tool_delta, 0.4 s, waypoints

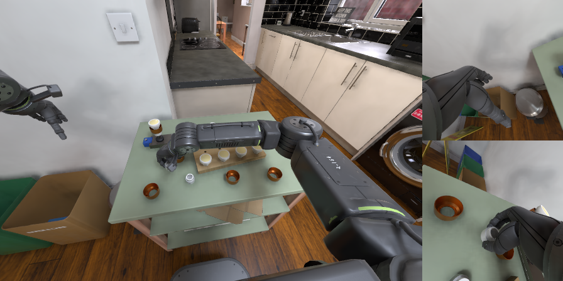R -157 443 313, 0 100 1, -90 0 44, 25, tips 13 20 104, 21 57 105, 5 58 105, -8 34 50, -18 33 45. L -446 270 329, 0 100 0, 61 0 -80, 81, tips 13 10 103, 18 -89 104, 3 -90 105, -11 -90 102, -24 -88 86. Base. Head -9 44. Camera 491, 0 70 71, 100 0 0

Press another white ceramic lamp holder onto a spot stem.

R402454459500500500485t503528490i497485495m500486494r500501498l500501498 L500500500500500500500 B500500500 E499500
